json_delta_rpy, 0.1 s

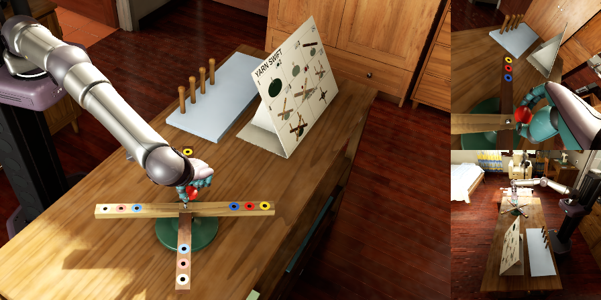R 647 -246 138, 0 0 -100, 15 99 0, 29, tips 15 26 124, 24 69 125, 6 69 125, -10 43 56, -22 42 51. Camera 929 -912 979, -20 69 -69, 96 29 2

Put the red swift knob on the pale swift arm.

{"arm": {"position": {"x": -2.6, "y": -2.7, "z": -3.9}, "grip": 0.14}}
